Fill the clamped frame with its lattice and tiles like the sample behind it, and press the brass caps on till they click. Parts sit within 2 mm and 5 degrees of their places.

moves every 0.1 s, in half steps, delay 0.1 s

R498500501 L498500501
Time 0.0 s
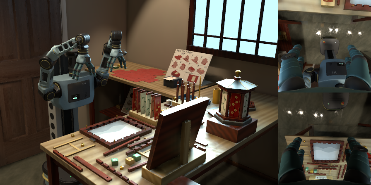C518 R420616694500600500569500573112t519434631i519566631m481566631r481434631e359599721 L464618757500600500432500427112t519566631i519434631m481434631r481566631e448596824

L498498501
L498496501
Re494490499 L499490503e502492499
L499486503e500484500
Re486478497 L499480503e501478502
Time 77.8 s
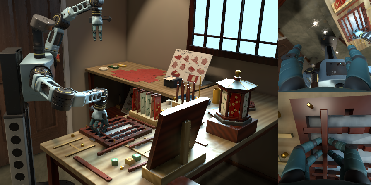C518 R447684644494600496572507569011t519487629i519514629m481514630r481487629e414614580 L436564734500600500518500402112t519566631i519434631m481434631r481566631e373542761

hold
Ri500501500
Ri500499500
Ri500499500
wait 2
Rt500498500i500502500m500503500r500497500
hold
Rt500497501i500503501m500503501r500496501
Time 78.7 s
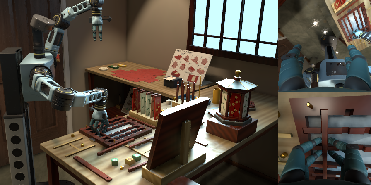C518 R447684644494600495572507569015t519484629i519516629m481517630r481485629e414614581 L436564734500600500518500402112t519566631i519434631m481434631r481566631e373542761

Rt500496501i500504501m500504501r500495501
Rt500495501i500504501r500495501
Rt500496501i500504501m500503501r500496501
hold
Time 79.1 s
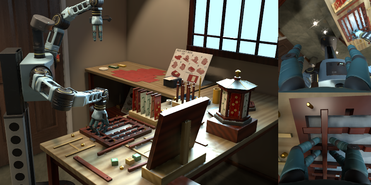C518 R447684644494600495572507569024t519480630i519520630m481521630r481480630e414614581 L436564734500600500518500402112t519566631i519434631m481434631r481566631e373542761

Ri500502501
Rm500501500r500499500
hold
R498496501
R498488501
R498474501499498498500t500501500i500497499m500497499r500502499
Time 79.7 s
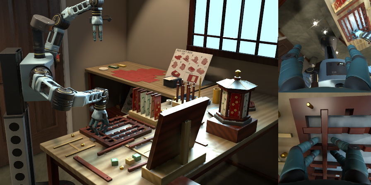C518 R447684644494600495572507569029t519478631i519523631m481523631r481477631e414614581 L436564734500600500518500402112t519566631i519434631m481434631r481566631e373542761

R499454498499494498500t500506498i500489497m500489497r500510497
R502442482500480500500t500501500i500496499m500497500r500503500
R509438456502458499500t500507498i500489497m500490497r500511497
R516446432503438498500t500500501i500499500m500499500r500500501
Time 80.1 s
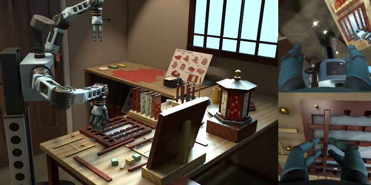C518 R448676642495600495566507574020t519481630i519517630m481517630r481483630e413612579 L436564734500600500518500402112t519566631i519434631m481434631r481566631e373542761

R521462415503424498500t500506499i500491498m500491498r500508498
R522478406502418499500t500497501i500506502m500506502r500494502
R523490404502414499500t500497501
R524496405502410499500
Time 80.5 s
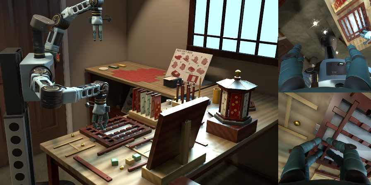C518 R451670627498600496528504596014t519483630i519514629m481514629r481485630e404609573 L436564734500600500518500402112t519566631i519434631m481434631r481566631e373542762

R524498405503410498500i500504501r500497501
R524498405503410498500
R525498403503410498500
R523500404502416499500
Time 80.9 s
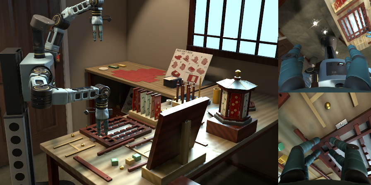C518 R456670611500600499475501597022t519481631i519519631m481519631r481481631e394608569 L436564734500600500518500402112t519566631i519434631m481434631r481566631e373542762

R524502408500424500500
R521510422500438500500
R514518441500456500500
R508522464500472500500
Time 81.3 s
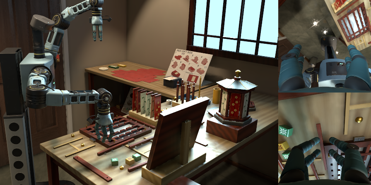C518 R460671595500600500436500577022t519481631i519519631m481519631r481481631e389607567 L436564734500600500518500402112t519566631i519434631m481434631r481566631e373542762

R502518484
R499510496
R498504501
hold
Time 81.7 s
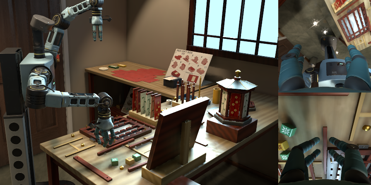C518 R461674592500600500430499571022t519481631i519519631m481519631r481481631e389607567 L436564734500600500518500402112t519566631i519434631m481434631r481566631e373542762

hold
hold
R497510502
R497524502
R494542502
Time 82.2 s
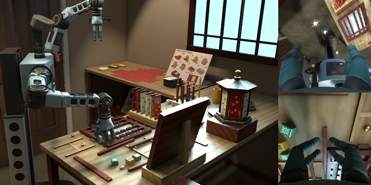C518 R461675592500600500430500571022t519481631i519519631m481519631r481481631e389607567 L436564734500600500518500402112t519566631i519434631m481434631r481566631e373542762

R494552502499500498500
R496546501
R497532502t500503500i500497500m500497500r500503500
R498518501t500504499i500493498m500494498r500507498
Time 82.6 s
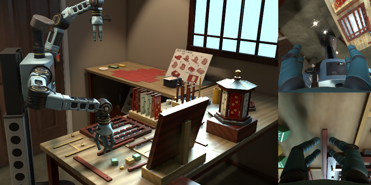C518 R461683592500600500430500571022t519481631i519519631m481519631r481481631e390608568 L436564734500600500518500402112t519566631i519434631m481434631r481566631e373542762

R498510501t500502500i500498500m500498500r500502500
Rt500506498i500491497m500491497r500509497
Rt500499501i500502501m500502501r500499501
Rt500504499i500494498m500494498r500507498
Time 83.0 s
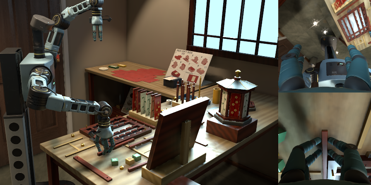C518 R461686592500600500430500571014t519485630i519514630m481515630r481485630e391609568 L436564734500600500518500402112t519566631i519434631m481434631r481566631e373542762

Rt500510496i500485494m500485494r500516493
Rt500516492i500475487m500476488r500525487
Rt500514493
hold
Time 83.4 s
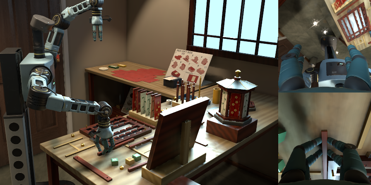C518 R461686592500600500430500571008t519488629i519512629m481512629r481488630e391609568 L436564734500600500518500402112t519566631i519434631m481434631r481566631e373542762

Rt500513494
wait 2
R497490502
R497480502498502501500
R496458505497506499500
R497440514499514498500
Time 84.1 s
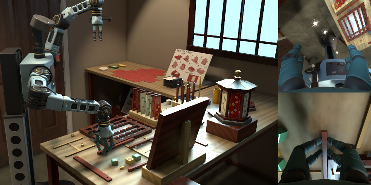C518 R460684592500600499430500572008t519488629i519512629m481512629r481488629e391608568 L436564734500600500518500402112t519566631i519434631m481434631r481566631e373542762

R491428544495532496500
R484428578491552494500
R479444610487570492500
R476464628486582493500
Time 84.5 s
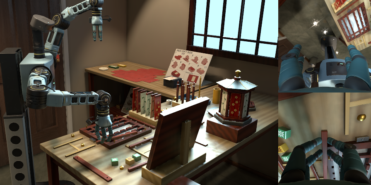C518 R459672600503600495447505585008t519488629i519512629m481512629r481488629e390607567 L436564734500600500518500402112t519566631i519434631m481434631r481566631e373542762

R476482635484588494500
R476494635483592497500
R477498632483592499500e615520566
R477500632484592501500e614524579
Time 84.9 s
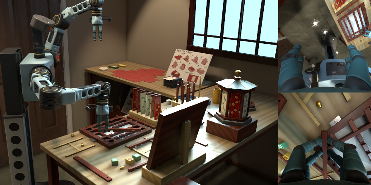C518 R455669623501599484497516599008t519488629i519512629m481512629r481488629e403610572 L436564734500600500518500402112t519566631i519434631m481434631r481566631e373542761

R475500633482590502500e612522594
R476502635483588504500
R476512631486580507500
R478524617488568508500e570512600
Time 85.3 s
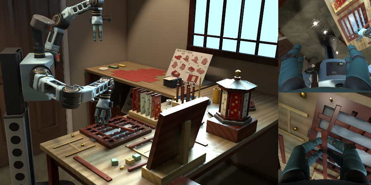C518 R451670646488596476547527584008t519488629i519512629m481512629r481488629e422614588 L436564734500600500518500402112t519566631i519434631m481434631r481566631e373542762

R483536583492550505500e545508573
R490540547497532502500e523508542
R493534519500518500500
R496524505
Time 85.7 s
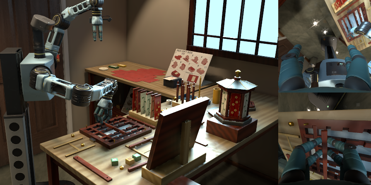C518 R449676659478594476568533566008t519488629i519512629m481512629r481488629e432617602 L436564735500600500518500402112t519566631i519434631m481434631r481566631e373542762

Rt500512495m500477488
hold
hold
hold
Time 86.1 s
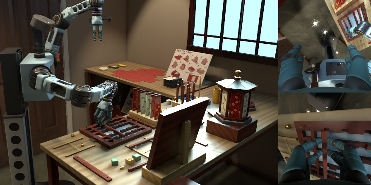C518 R449678660477595477569532565008t519487629i519512629m481512629r481488630e432618602 L436564734500600500518500402112t519566631i519434631m481434631r481566631e373542762

hold
R500506500496500498500
R500514500495500496500
R500516500495500496500
R498510501
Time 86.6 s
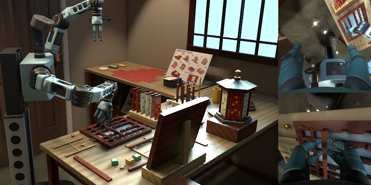C518 R449679660478594475569533564008t519487629i519512629m481512629r481488630e432618603 L436564734500600500518500402112t519566631i519434631m481434631r481566631e373542762

R495504503
R493502507500502500500
R494502506504502502500
R497502502506502506500
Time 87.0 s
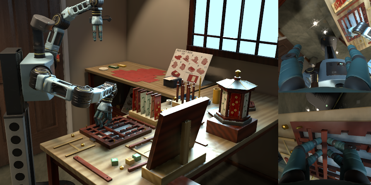C518 R449681660479594474570533564008t519487629i519512629m481512629r481488630e432619604 L436564734500600500518500402112t519566631i519434631m481434631r481566631e373542762

R497502502
R498502504504500502500
R501502504503498498500
R502502506507498493500
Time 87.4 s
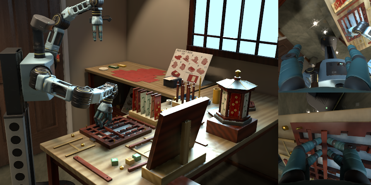C518 R449681660477594477570533564008t519487629i519512629m481512629r481488629e432619603 L436564734500600500518500402112t519566631i519434631m481434631r481566631e373542762

R499500503515498483500
R497502499524500475500
R495504496530500469500
R494506494531500468500i500479489m500479489
